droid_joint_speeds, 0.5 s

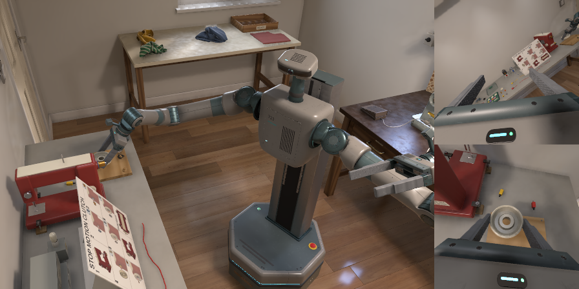R joints 45 54 -23 98 37 -92 39, 712 -565 92, 56 -29 -77, -43 -90 4, 90. L joints 36 80 28 103 -67 77 -32, 488 508 514, 81 -55 -22, -59 -70 -40, 128. Torso joints 584. Base. Camera 1283 722 1149, -58 -56 -59, -71 71 3

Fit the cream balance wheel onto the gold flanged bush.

[-0.13, 0.12, -0.11, 0.37, -0.22, 0.28, -0.26, 0.38, 0.00, 0.00, 0.00, 0.00, 0.00, 0.00, 0.00, 0.00, 0.000, 0.000, 0.000, 0.000]
